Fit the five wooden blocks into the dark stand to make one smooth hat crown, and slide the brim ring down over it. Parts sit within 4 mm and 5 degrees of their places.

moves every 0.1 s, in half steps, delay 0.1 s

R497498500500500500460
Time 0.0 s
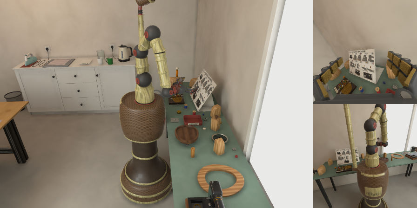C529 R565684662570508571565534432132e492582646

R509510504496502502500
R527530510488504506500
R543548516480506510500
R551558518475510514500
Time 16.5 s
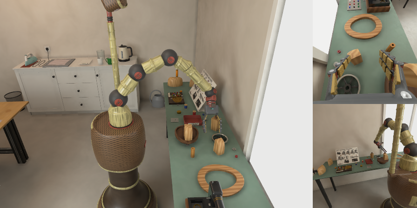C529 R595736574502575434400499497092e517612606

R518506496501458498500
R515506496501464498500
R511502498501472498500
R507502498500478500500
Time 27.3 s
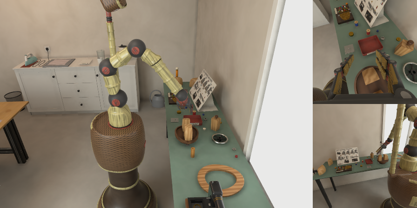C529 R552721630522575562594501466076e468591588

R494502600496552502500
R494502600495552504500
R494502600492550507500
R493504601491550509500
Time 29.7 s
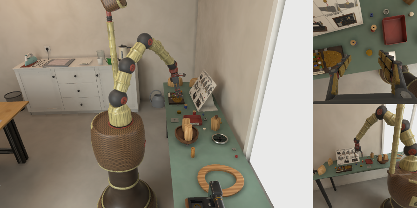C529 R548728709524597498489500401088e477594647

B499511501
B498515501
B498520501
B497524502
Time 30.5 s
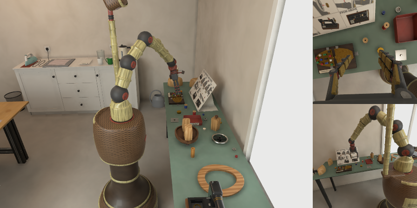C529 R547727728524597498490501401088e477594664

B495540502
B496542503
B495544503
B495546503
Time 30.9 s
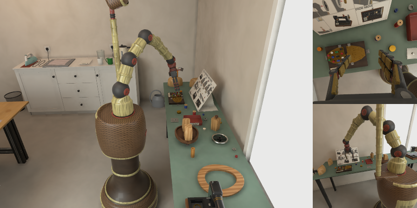C529 R546728747524597498490500400088e477594681

B494548503
B494550503
B494551503
B494551504
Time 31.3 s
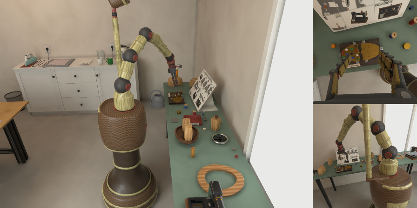C529 R545728769524597498491501400088e476594703

B494551504
B494552503
B494551503
B495550503
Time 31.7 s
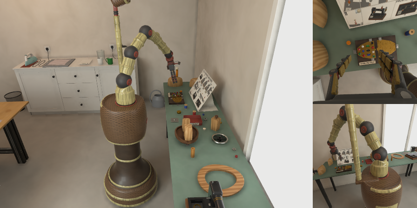C529 R544727793524597499492500400088e476594726

R497496498 B495549503
B494548503
B494547503
B495545503
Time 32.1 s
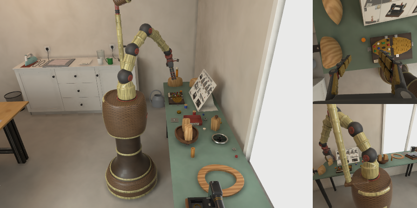C529 R542728818524597499493500400088e474594753

B496542503
B496539502
B496537502
B496534502
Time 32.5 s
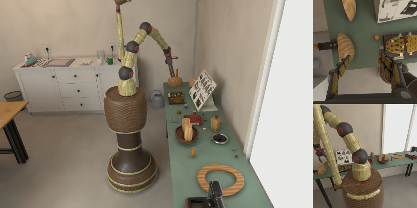C529 R541728835524597499494500400088e474594767

B496530502
B497526502
B498523501
B498519501
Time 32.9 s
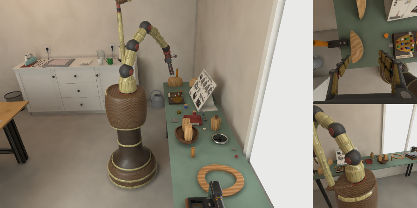C529 R540728848524597499495500400088e473594780

B498515501
B499511501
B499508500
hold
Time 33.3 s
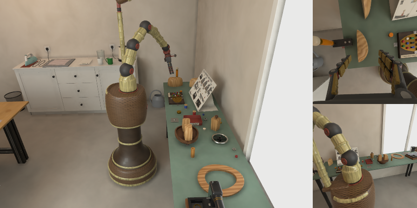C529 R539728855524597499495500400088e473594787

hold
hold
hold
hold
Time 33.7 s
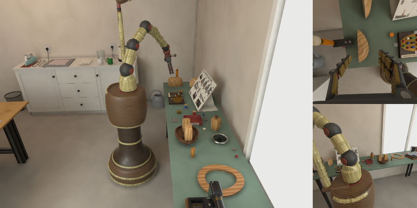C529 R539727855524597499495501400088e473594788

hold
R504520501500500500482
R512544504
R516564505500502500500
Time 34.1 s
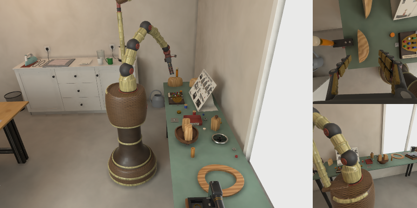C529 R540731855524597499495500400088e474595789

R518568503501502498500
R514570498
R512564497
R511554495
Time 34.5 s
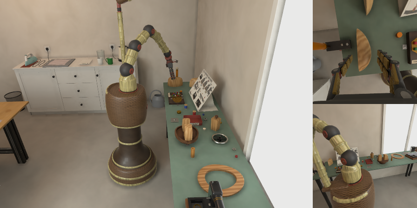C529 R544748856524597499494500400072e481607797

R508546496
R506536499
R504526498
R501512498
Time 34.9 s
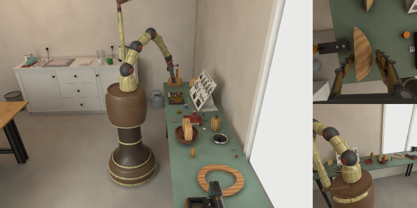C529 R546757856524597499494500400070e484612799

hold
hold
R498494499500500500468
hold
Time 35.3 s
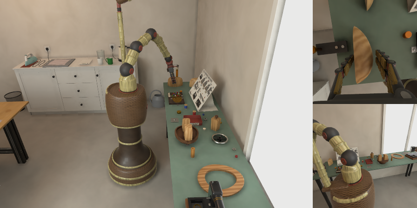C529 R546758856524597499494501400070e484613800

hold
hold
hold
hold
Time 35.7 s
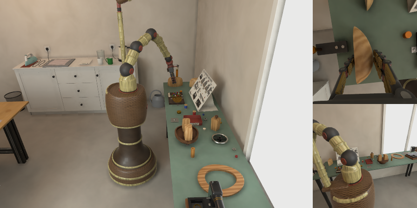C529 R547758856524597499494500400052e485613800

hold
hold
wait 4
R499496502
hold
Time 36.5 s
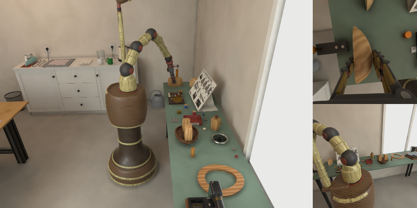C529 R547758856524597499494500400049e485613800

hold
hold
hold
R497470498
R498442493
